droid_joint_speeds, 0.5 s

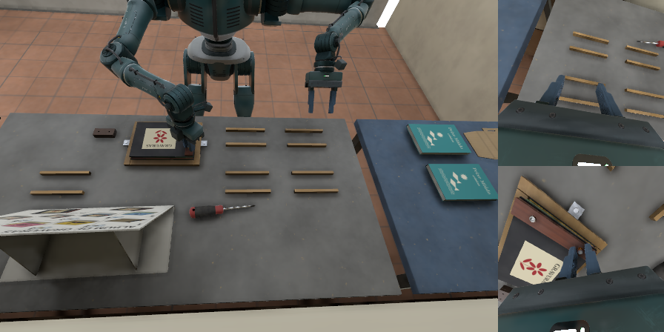R joints 75 16 -70 70 70 -100 88, 551 -83 916, 0 -2 -100, 63 78 -1, 16. L joints 83 91 -84 131 55 -56 -130, 454 366 999, 71 1 -71, 0 -100 -1, 60. Torso joints 379. Base. Camera 1033 54 1583, -51 8 -85, 4 100 7

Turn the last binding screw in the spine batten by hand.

[0.09, 0.04, -0.16, 0.02, 0.14, 0.11, -2.05, 0.86, 0.00, 0.00, 0.00, 0.00, 0.00, 0.00, 0.00, 0.46, -0.001, 0.000, 0.000, 0.000]
